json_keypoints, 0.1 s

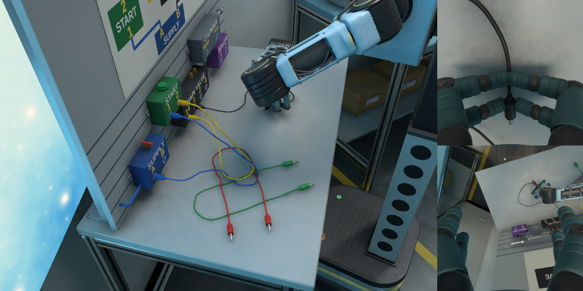R 280 -60 610, 0 0 -100, 0 100 0, 112, tips 19 -66 131, 19 66 131, -19 66 131, -19 -66 131. L 350 143 5, 3 4 -100, -76 65 1, 0, tips 19 4 106, 19 -6 107, -19 -12 107, -19 12 107. Base. Camera -96 1108 835, 43 -59 -68, -85 -53 -7
{"right": {"points": [280.4, -59.8, 730.0, 280.1, -125.7, 610.0, 280.1, 6.0, 609.9], "thumb": [18.6, -65.8, 131.2], "index": [18.6, 65.7, 131.2], "middle": [-18.6, 65.7, 131.2], "ring": [-18.6, -65.7, 131.2]}, "left": {"points": [347.1, 137.8, 125.3, 342.8, 149.6, 5.6, 358.0, 136.5, 5.4], "thumb": [18.5, 4.3, 106.4], "index": [18.6, -6.3, 106.7], "middle": [-18.6, -11.6, 107.0], "ring": [-18.6, 11.6, 107.0]}, "base": [0.0, 0.0, 0.000]}

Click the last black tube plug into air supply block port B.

{"right": {"points": [279.7, -59.8, 730.0, 279.4, -125.8, 610.2, 279.4, 5.9, 609.9]}, "left": {"points": [347.9, 187.6, 162.8, 344.1, 199.5, 43.0, 358.5, 185.7, 42.9], "thumb": [18.1, -9.6, 92.5], "index": [18.6, 15.7, 81.6], "middle": [-18.6, 11.1, 81.9], "ring": [-18.6, -11.4, 82.0]}, "base": [0.2, 0.0, 0.000]}
